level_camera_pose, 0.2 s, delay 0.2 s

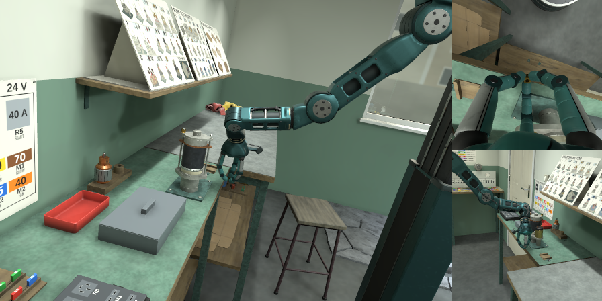R 90 428 1011, 0 100 0, -36 0 -93, 7, tips 0 -11 152, 11 6 152, -10 6 152. Base. Camera 462, 6 31 95, 98 -18 0
R523607503500600500464500407007t500500500i500500500m500500500 B500500500

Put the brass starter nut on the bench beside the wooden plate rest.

R521608503500600499464500407000t500515492i480489487m520489487 B559498459
